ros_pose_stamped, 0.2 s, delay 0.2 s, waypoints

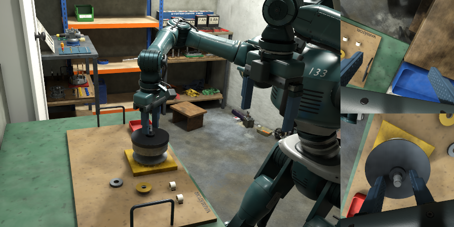R 482 -212 140, -1 0 -100, 88 48 -1, 41. L 402 166 325, 1 0 -100, 0 100 0, 110. Base. Camera 884 617 599, -45 -79 -41, -88 48 4
right_pose: {position: {x: 0.4817, y: -0.2119, z: 0.1399}, orientation: {x: -0.508, y: -0.861, z: 0.003, w: 0.002}}
right_gripper: {position: 0.0412}
left_pose: {position: {x: 0.4016, y: 0.1658, z: 0.3247}, orientation: {x: -0.001, y: 1.000, z: 0.002, w: 0.004}}
left_gripper: {position: 0.1100}
base: {forward: 0.0000, left: 0.0000, turn_left: 0.000}

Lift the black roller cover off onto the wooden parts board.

right_pose: {position: {x: 0.4822, y: -0.2119, z: 0.1256}, orientation: {x: -0.507, y: -0.862, z: 0.002, w: 0.001}}
left_pose: {position: {x: 0.4021, y: 0.1656, z: 0.3249}, orientation: {x: -0.001, y: 1.000, z: 0.000, w: 0.000}}
base: {forward: 0.0000, left: -0.0002, turn_left: 0.000}
